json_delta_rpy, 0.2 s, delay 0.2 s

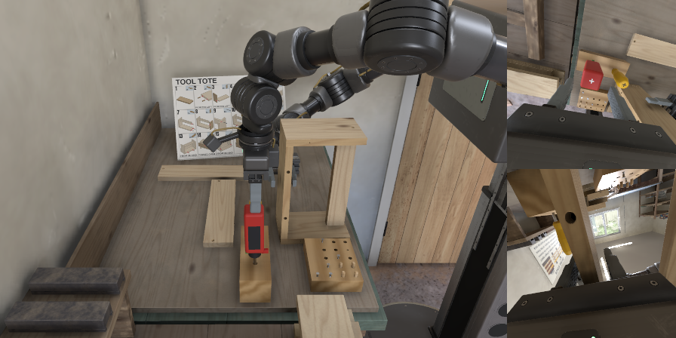R 542 -8 177, -5 100 0, -100 -5 0, 46. L 620 205 276, 0 0 -100, 1 -100 0, 64. Base. Camera 631 883 741, -1 -86 -51, -100 1 1

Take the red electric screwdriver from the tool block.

{}
